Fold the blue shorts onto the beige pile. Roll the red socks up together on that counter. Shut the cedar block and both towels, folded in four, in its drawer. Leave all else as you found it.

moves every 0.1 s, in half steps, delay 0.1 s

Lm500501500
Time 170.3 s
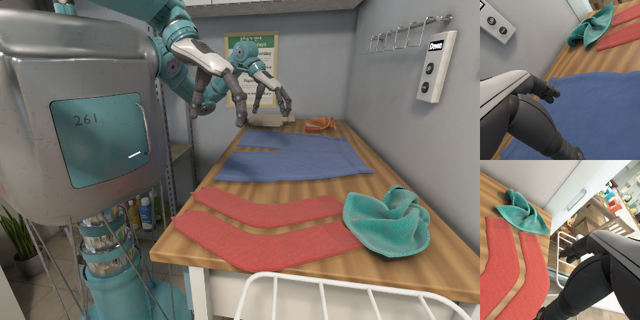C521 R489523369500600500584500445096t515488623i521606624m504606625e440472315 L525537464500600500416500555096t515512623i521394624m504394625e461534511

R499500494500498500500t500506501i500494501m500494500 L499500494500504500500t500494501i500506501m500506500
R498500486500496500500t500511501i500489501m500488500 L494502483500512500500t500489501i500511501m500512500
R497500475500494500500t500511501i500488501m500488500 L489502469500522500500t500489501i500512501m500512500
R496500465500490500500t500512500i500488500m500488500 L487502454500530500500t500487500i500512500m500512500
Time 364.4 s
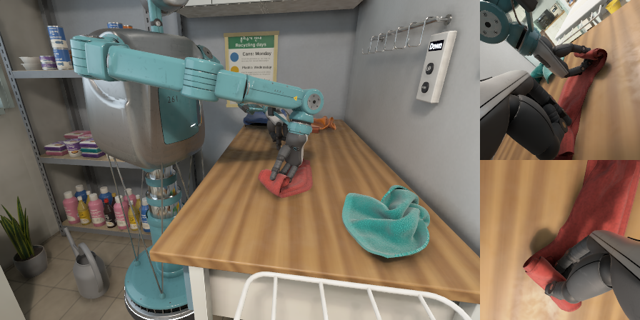C521 R523573404440557444541582540005t515536625i521557626m504556626e478508404 L531566450509597477465525590000t521456580i518452625m506456575e511544553

L451496438483504494500
L453498438481502494500
L458498441481502494500
L464498444481504494500
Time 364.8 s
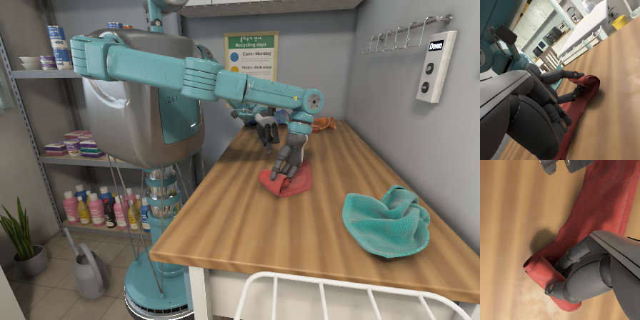C521 R523573404440557444541582540005t515536625i521557626m504556626e478508404 L522565437512592464469539587000t521456580i518452625m506456575e506552545

L472500448481504492500
L477500451481504492500
L483500454485504494500
L489502456488502497500
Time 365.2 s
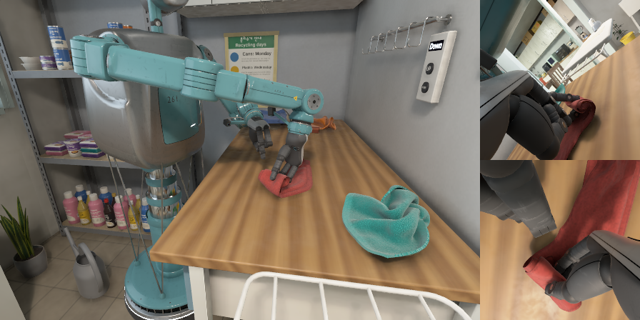C521 R523573404440557444541582540005t515536625i521557626m504556626e478508404 L517565426516586452474551582000t521456580i518452625m506456575e500557538

R500502500500500498500 L497502457492502497500
R502504502 L503502456
R502502502500500498500 L509502459498500500500
R502502502502500498500 L512506465
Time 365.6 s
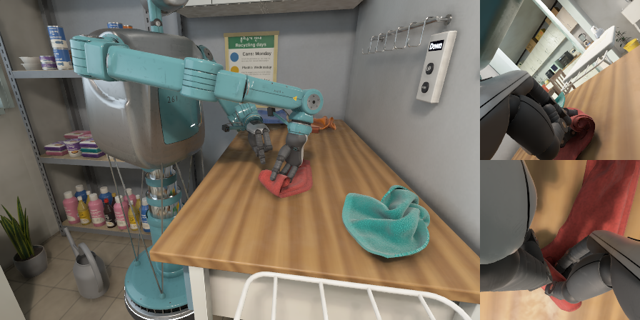C521 R524574405441558444542581540005t515536625i521557626m504556626e478508403 L517565416516584448475554580000t521456580i518452625m506456575e499558530

R502502500 L511506475
L506508483
L503512490
L503514494
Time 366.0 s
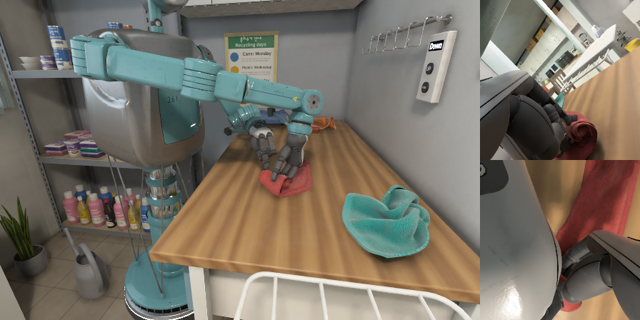C521 R524574405441559444542581541005t515536625i521557626m504556626e478508403 L519567412516584448475554580000t521456580i518452625m506456575e499557526

L500520496
L500524496
L500522496
L500518498
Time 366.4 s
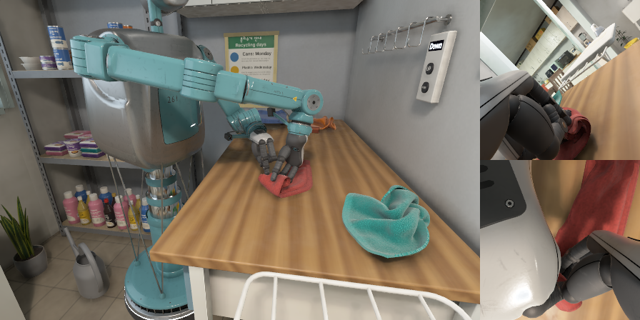C521 R524574405441559444543581541005t515536625i521557626m504556626e478508403 L519571411516584448475554580000t521456580i518452625m506456575e498558526

L500512500
Li499500500
L502502500
hold
Lm501501500
L500504502500496500500
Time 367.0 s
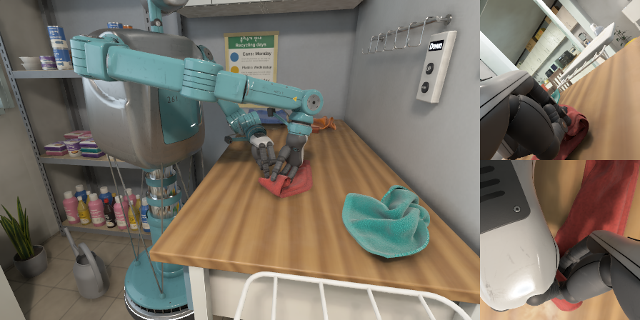C521 R524574405441559444542581541005t515537625i521558626m504556626e478508403 L519573411516584448475554580000t521456580i517452624m506456575e498558526

R502500498500500498500 L496506502498492500500
L494510501498488500500i500499500m500500499
R502500496502500496500 L494510501498486500500
L496506504498488500500
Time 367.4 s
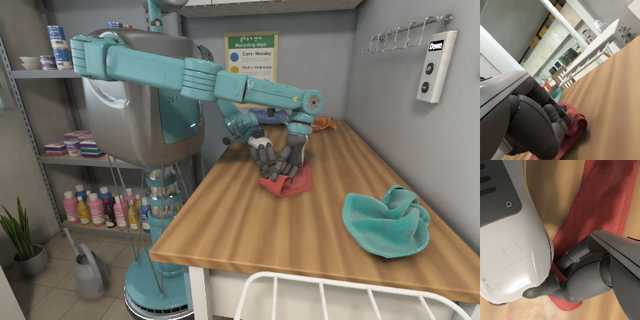C521 R524574405442559444543580541005t515537625i521558626m504556626e477508402 L518574411520583448470555578000t521456580i517453624m507457574e491562525

R502500498 Li499498501
L500502500
hold
R500500500
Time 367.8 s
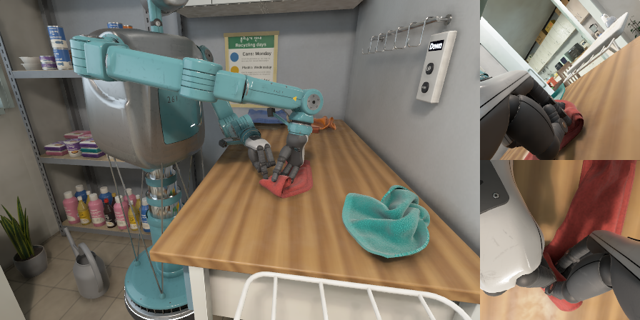C521 R525574404442560445544580541005t516537625i521558626m504556626e477508402 L518575412522583449467556576000t521456580i517452625m506457574e488563525

hold
R500498500t500501499i500499500m500500499
R498498498t500493500i500506500m500508500
R496496496t500485500i500514500m500514500
R494496495t499483499i500516499m500514499
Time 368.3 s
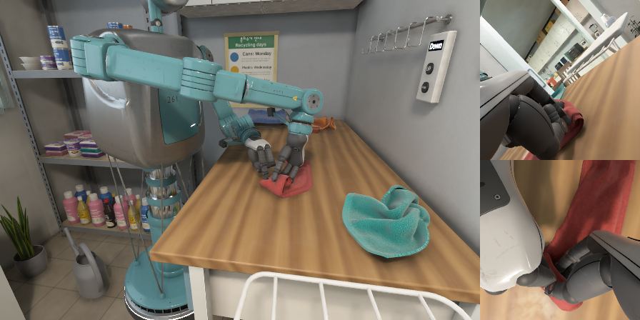C521 R524574404442560445544580541011t516533625i521561626m504559625e477508401 L518575412522583449467556576000t521456580i517451625m506457574e488563525

R496496498m500516499
R498496500i500507500m500515500 Li500501500
R500496500m500514501
R500498500502500498500i500504500m500512501
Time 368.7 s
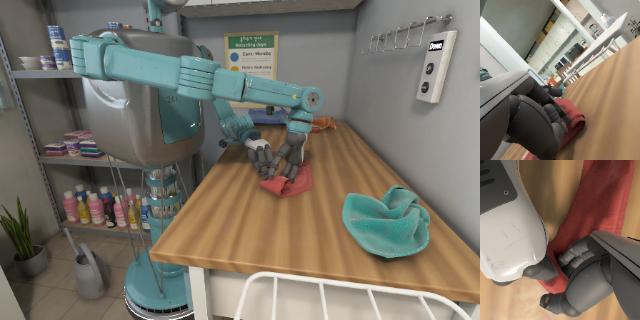C521 R524572403443561445544580541039t515519624i521574625m504572624e477507399 L518575412522583449467556576000t521456580i517451625m506457574e488563525

R504500502504500496500m500510501
R509500507507502495500i500502500
R513498510507500495500i500499500m499507501
R515498510507500495500m499506501
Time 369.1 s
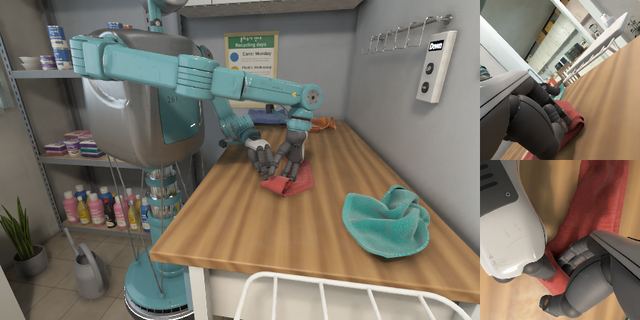C521 R525571404445565448547576544045t515518624i521577625m504578624e476506398 L518575412522583449467556576000t521456580i517453624m506457574e488563525

R515496510509500491500i500498500m499505502
R511494507512500487500m500503502
R506490501516500484500m500501501
R504484498520500480500m501498500
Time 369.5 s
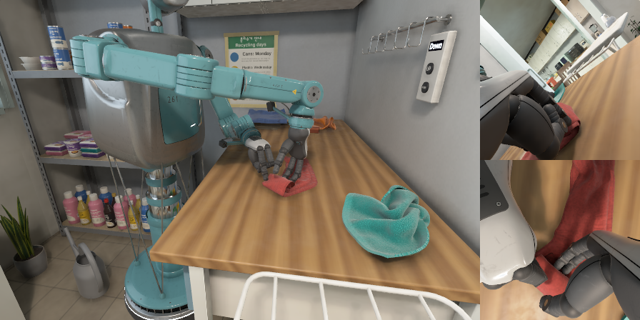C521 R528570406450572452552569549046t515518624i521575625m504582626e474506393 L518575412522583449467556576000t521456580i517453624m506457574e489563525

R502478498523500476500m500494499
R500474498523500474500m500494499
R498476496525500475500
R496482496525500475500m500498500
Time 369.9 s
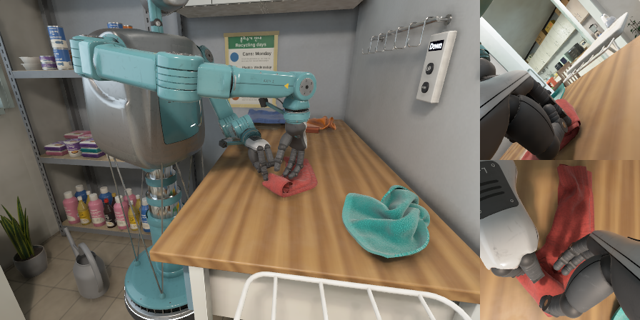C521 R529566406464587465563550559043t515518624i521575625m504577625e466506379 L518575412522583449467556576000t521456580i517453624m506457574e489563525

R494488495525500477500
R494492495523500476500
R493494493523500474500
R489496489525500475500
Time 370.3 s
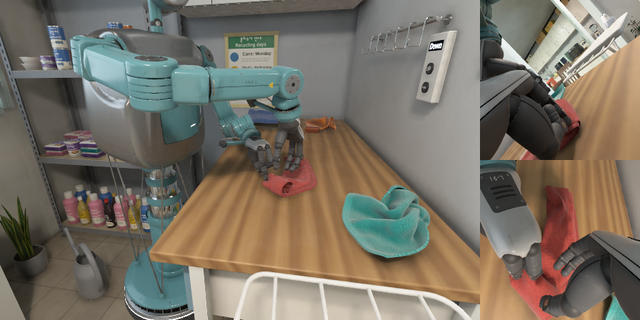C521 R529564406481596482570527566042t515518624i521575625m504576625e455509368 L518575412522583449467556576000t521456580i517453624m506457574e489563525

R487496487525500475500
R485498486523500476500
R481500486523500476500e437520469
R482500482525500475500e435522471
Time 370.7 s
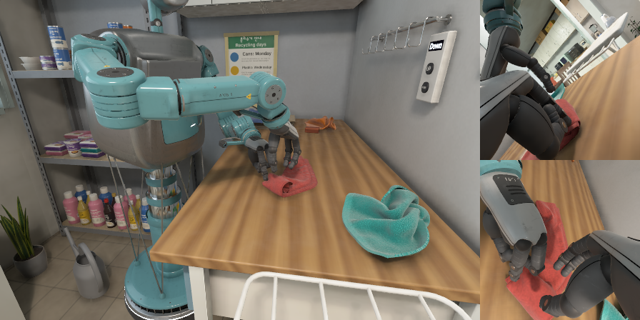C521 R526563404499600499572501569042t515518624i521575625m504576625e442514360 L518575412522583449467556576000t521456580i517453624m506457574e489563525

R482500482523500478500
R485500486516500484500 L500500500
R491500493509500489500
R496500498505500494500
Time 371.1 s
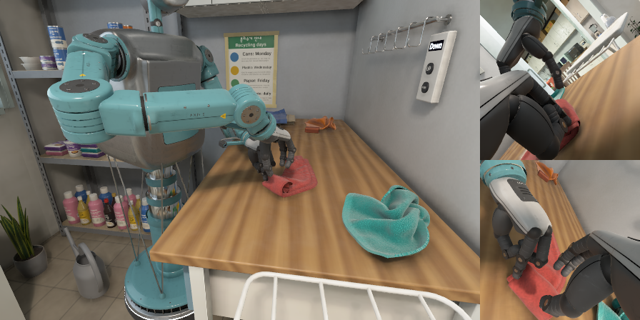C521 R524563401514598513571481568042t515518624i521575625m504576625e433518357 L518575412522583449467556576000t521456580i517453624m506457574e489563525

R500500500
hold
hold
R498504500504502496500t500494500i500506500m500506500
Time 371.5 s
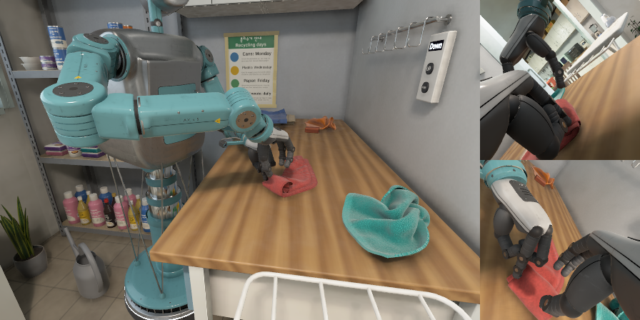C521 R523563401515598515571479567043t515518624i521575625m504576625e432518357 L518575412522583449467556576000t521456580i517453624m506457574e489563525

R498506500509502491500t500493500i500507500m500507500
R494510499514504483500
R494512497516506480500
R494516497519506478500
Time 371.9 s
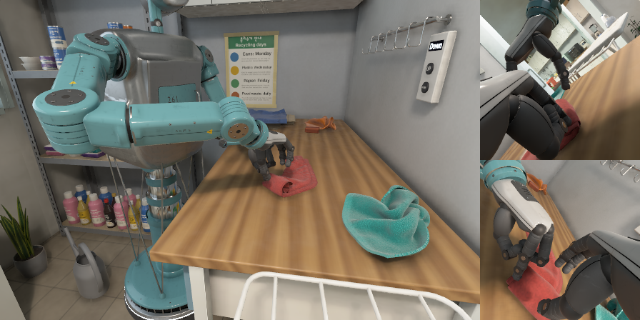C521 R523565401525594523570466563055t514512624i521582625m504582625e426523357 L518575412522583449467556576000t521456580i517453624m506457574e489563525

R496516498519506478500
R496518498518504480500
R496518498516504482500
R498520500509504489500
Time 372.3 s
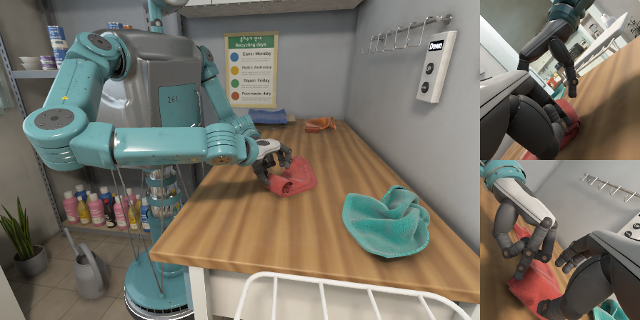C521 R523568401540585534566448554056t515511624i521582625m504583625e419532359 L518575412522583449467556576000t521456580i517453624m506457574e489563525

R500518502
R502518502500500498500
R502520502
R502518500
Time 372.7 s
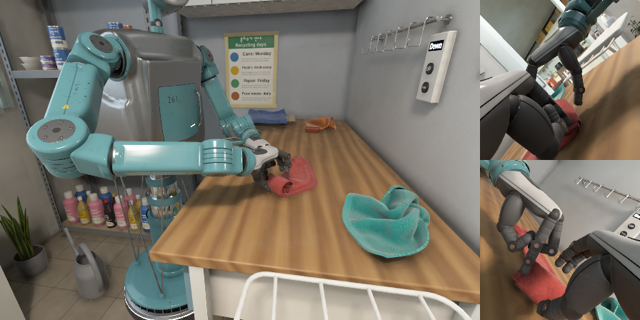C521 R523572401542584535565445553056t515511624i521582625m504583625e419535361 L518575412522583449467556576000t521456580i517453624m506457574e489563525

R502512500
R500506500
hold
Rt501499500
Rt501499501
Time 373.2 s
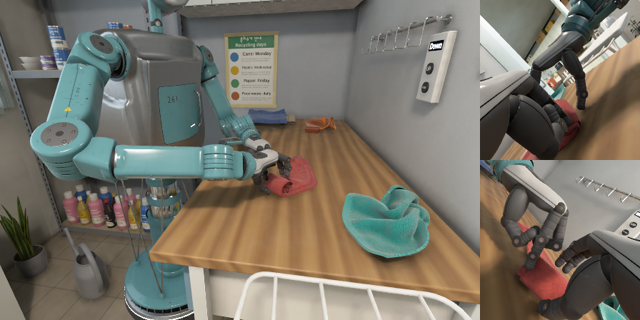C521 R523573401542584534565446553055t515512624i521582625m504583625e419536362 L518575412522583449467556576000t521456580i517453624m506457574e489563525

Rt501503501i500497500m500497500
Rt501509500i500492500m500491500
R502504502502500500500t500512500i500488500m500488500
R502504500502500498500t500511500i500488500m500488500
R500502500502500496500t500510500i500488500m500488500
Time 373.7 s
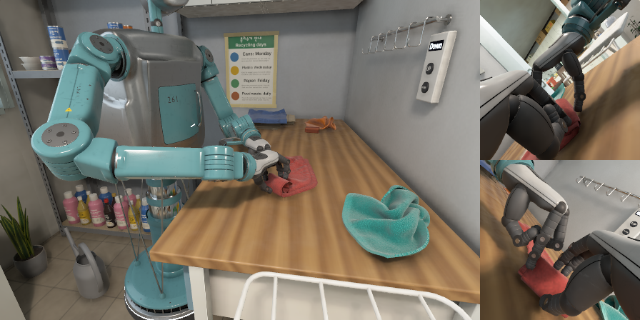C521 R523574401542584535565445553034t515523625i521571625m504571626e419537362 L518575412522583449467556576000t521456580i517453624m506457574e489563525

R500502500502500496500t500510500i500488500m500487500
R500504500502500496500t500511500i500490500m500492500
Rt500504500i500495500m500494500
R500504500502500498500t500504500i500496500
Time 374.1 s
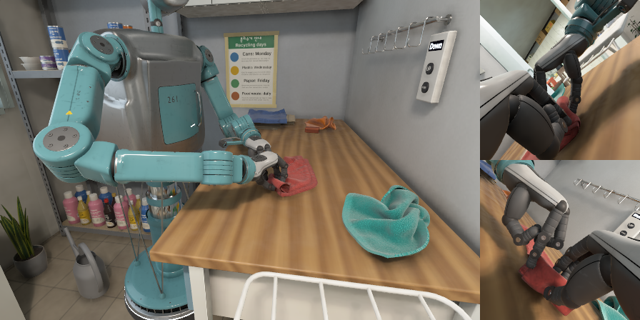C521 R523574401544582536563443552012t515533625i521560626m504560626e418538363 L518575412522583449467556576000t521456580i517453624m506457574e489563525

R500504500502500496500t501506498i500495499m500496499
R500504500502500496500t502519493i499487495m501493497
R500504502502500498500t503526489i499482493m501490496
R500504502502500498500t502519493i499487495m501493497
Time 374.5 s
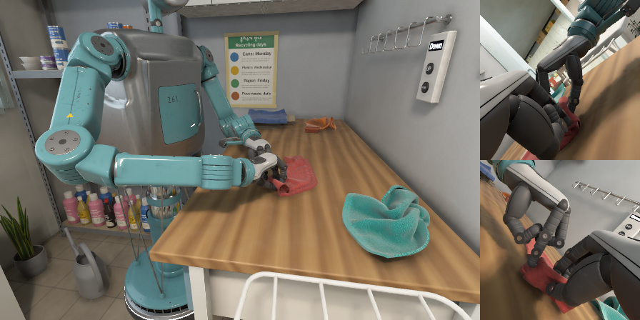C521 R523575402546580538562440551003t515537623i522556625m504556625e418540365 L518575412522583449467556576000t521456580i517453624m506457574e489563525

R500504500502500496500t502516494i499489496m500494498
Rt501514495i498492497m500495498
R502504500502500498500t501510497i499494498m500496499
R502504500502500496500t501507498i499495498m500497499
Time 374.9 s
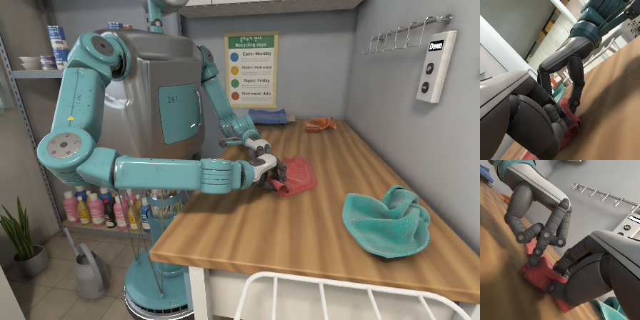C521 R523576402547579539561438550003t515537624i521556625m504556625e418542366 L518575412522583449467556576000t521456580i517453624m506457574e489563525

R500504500502500496500t500505499i499496499m500498499
R500504500502500498500t500504499i499497499m500498499
R500504500502500498500t500503499i500498499
Rm500499500
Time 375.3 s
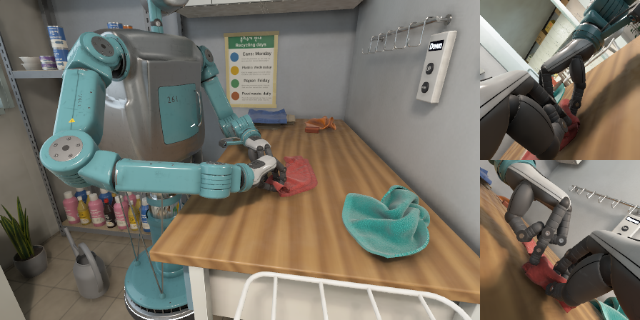C521 R523576402549577541560436549005t515536624i521556625m504556625e417543367 L518575412522583449467556576000t521456580i517453624m506457574e489563525

Rt500502500i500498500
Ri500499500
Rt500501500
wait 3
R504500502495498506500 L500494502
R504498504491498511500e514470479 L498488504
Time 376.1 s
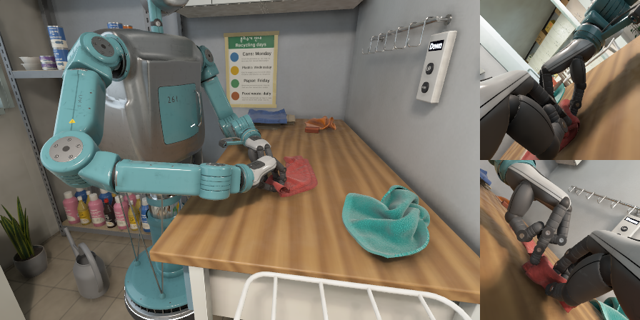C521 R523576402549577541560437549005t515536624i521557626m504556626e418543367 L518575412522583449467556576000t521456580i517453624m506457574e489563525

R506496505484498518500 L497484506
R506494505481498522500 L495482508
R506494505479498526500 L495484509
R506494505477498526500 L495486509e505498507
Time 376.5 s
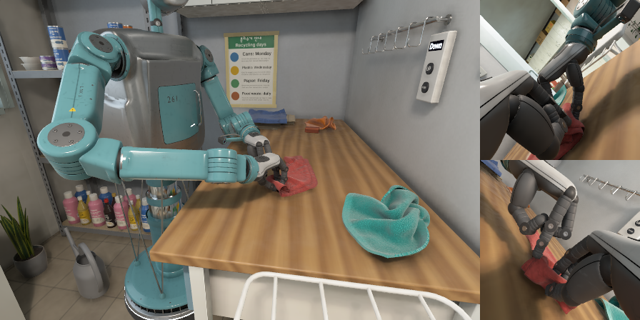C521 R524576402537587532567452557006t515535625i521557625m504556626e424532361 L517571413522583449467556576000t521456580i517453624m506457574e489563526

R506494505477498526500 L495490511500498498500e505498511
R506494505479498526500 L494490513m500500501e503500512
R504494504479498528500 L494492515500500500500e498502514
R504496504477498528500 L494494517
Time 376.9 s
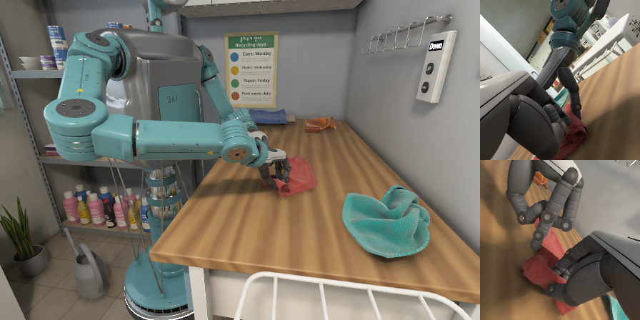C521 R524575403519597516573475564006t515535625i521557625m504556625e433523359 L516569416523583449467556576000t521456580i517453624m506457574e489563529

R506496505477498526500 L494494515
R506496505477498526500 L494494513
R504498504477498526500 L497496512
R504498504477498526500 L499498510
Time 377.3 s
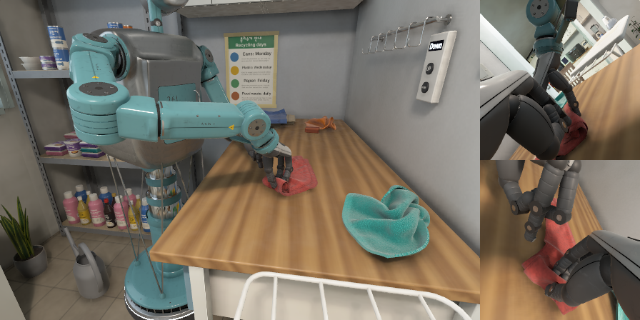C521 R525575403500600499574501567006t515535625i521557625m504556625e443517362 L515568419523583449467556576000t521456580i517453624m506457575e489563531

R506498505477498526500 L499498506
R506500505477498526500e555470530
R504500504477498526500
R504500504477498526500
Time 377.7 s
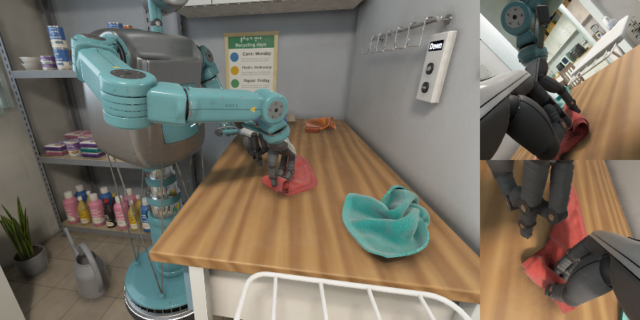C521 R525574403481597482571526566006t515535625i521557625m504555625e455511368 L515567420523583449467556576000t521456580i517453624m506457575e489563532

R503502506477498526500
R505500507475498525500
R506500505475498523500
R504502504475498523500
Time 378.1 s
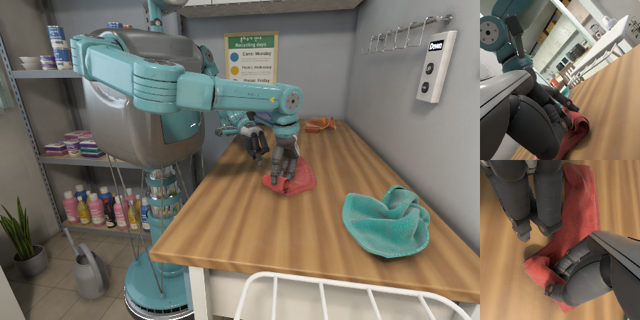C521 R525574404464587465563550560006t515535625i521557625m504555625e465508378 L514567420523583449467556576000t521456580i517453624m506457575e489563532

R504504504477498526500
R504502504477498526500
R504502504475498523500
R504504504477496524500
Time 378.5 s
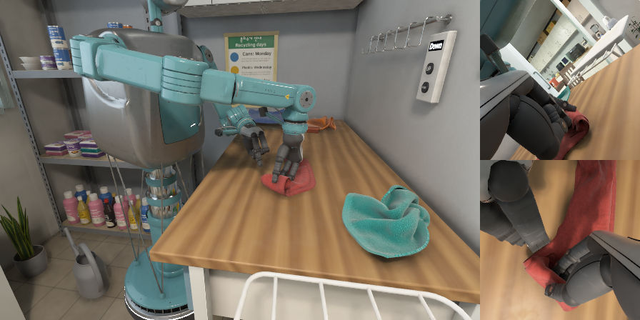C521 R525574404450572451551570550006t515534625i521556625m504555625e474507393 L515567420523583449467556576000t521456580i517453624m506457575e489563532

R504504502482496520500
R502502502486498515500
R500500500491500507500
hold
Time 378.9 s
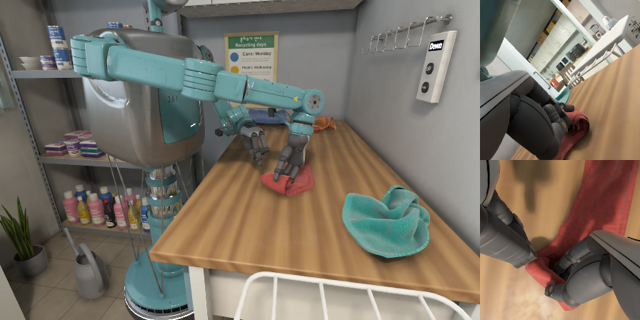C521 R525574404443558442540582542006t515534625i521556625m504555625e478509407 L514567420523583449467556576000t521456580i517453624m506457575e489563532

hold
hold
hold
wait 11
R502502502500498500500
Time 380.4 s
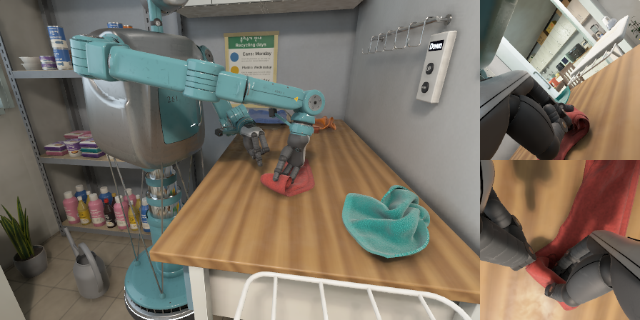C521 R525574404443557442540582541006t515534625i521556625m504555625e478509407 L514567420523583449467556576000t521456580i517453624m506457575e489563532

R503504506502496498500 L498500500
R505504509502496498500
R507504509502496496500 L500500500500502502500
R509502511502494496500 L504500502
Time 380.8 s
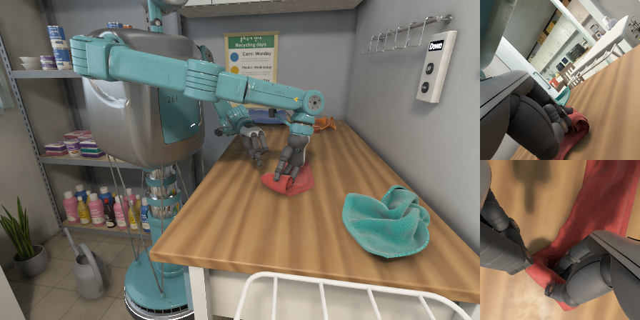C521 R527575406446559441540580544006t515534625i521556625m504555625e478509407 L514567420522583449467556576000t521456580i517453624m506457575e489563532

R509502509504496496500 L507500507500500500500
R507500509504496496500 L511500509
R507500509504496496500 L515500510
L515500510
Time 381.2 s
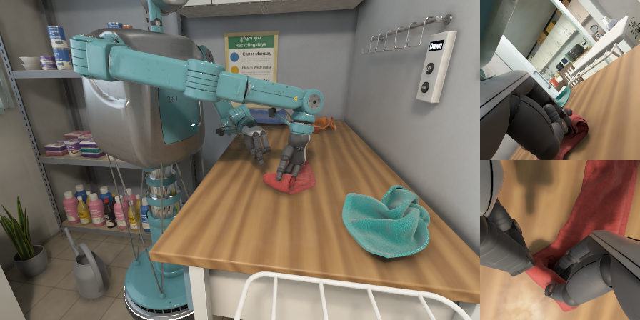C521 R528575408449562441541578547006t515534625i521556625m504555625e478509407 L517567422522583449467556576000t521456580i517453624m506457575e491562534

R504500504502498498500 L511500507
L506500505
hold
hold
